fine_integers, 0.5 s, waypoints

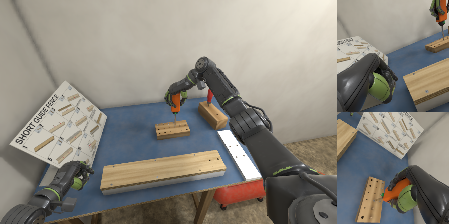R 621 -348 1000, 4 1 -100, 53 85 3, 23, tips 1 25 122, 21 51 121, 2 75 126, -12 78 121, -29 65 109. L 507 73 908, 30 -47 -83, -85 26 -46, 0, tips 21 -44 80, 17 -48 124, 6 -44 75, -10 -40 66, -22 -38 59. Base. Camera 101 -40 1448, 69 -35 -63, -45 -89 0
62132,-34825,100042,8592,29803,342,2344,106,2494,12249,2102,5149,12121,187,7526,12630,-1182,7816,12147,-2895,6546,10937,50704,7280,90781,16746,-24864,9116,0,2124,-4426,8038,1736,-4761,12414,608,-4358,7467,-975,-4022,6641,-2229,-3848,5943,0,0,0

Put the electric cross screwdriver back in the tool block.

62102,-34687,99228,8592,29785,352,805,966,7211,10033,2040,5086,12103,460,4598,11435,-1095,7022,12036,-2238,6256,10845,50635,7349,90817,16743,-24846,9129,0,2174,-4445,8001,1661,-4718,12456,614,-4300,7488,-985,-4034,6665,-2179,-3844,6012,-12,-3,-5
